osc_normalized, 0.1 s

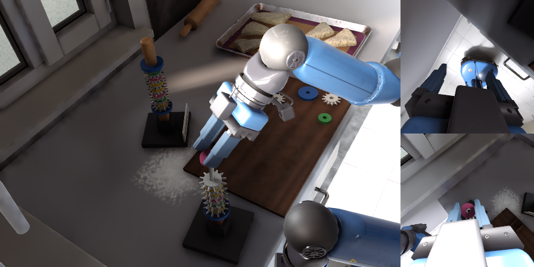R 657 103 281, 57 36 -74, 53 -85 0, 34. L 488 257 82, 0 0 -100, 0 -100 0, 94. Base. Camera 550 561 818, 17 -67 -72, -98 -14 -10

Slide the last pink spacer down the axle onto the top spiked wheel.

[0.003, -0.002, -0.016, 0.000, 0.000, 0.000, 1.00, 0.000, 0.000, 0.000, 0.000, 0.000, 0.000, -1.00, 0.000, 0.000, 0.000]
